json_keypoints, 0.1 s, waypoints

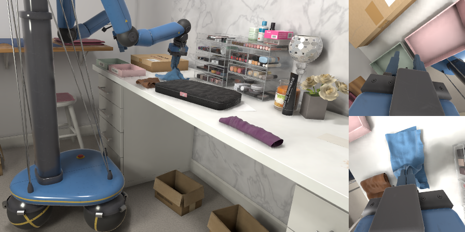R 544 -101 837, 1 33 -94, 99 -15 -4, 6. L 406 273 880, 26 0 -97, -68 -71 -18, 40. Base. Camera -353 -1533 1126, 51 80 -32, 85 -52 6
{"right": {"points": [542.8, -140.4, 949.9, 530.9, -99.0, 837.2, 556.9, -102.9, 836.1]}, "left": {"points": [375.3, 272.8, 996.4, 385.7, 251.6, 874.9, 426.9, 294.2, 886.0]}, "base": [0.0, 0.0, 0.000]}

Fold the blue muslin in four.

{"right": {"points": [540.1, -150.9, 936.1, 528.7, -113.8, 821.9, 553.3, -117.5, 820.9]}, "left": {"points": [375.8, 272.7, 996.0, 386.2, 251.6, 874.6, 427.4, 294.2, 885.7]}, "base": [-0.2, -0.8, 0.000]}
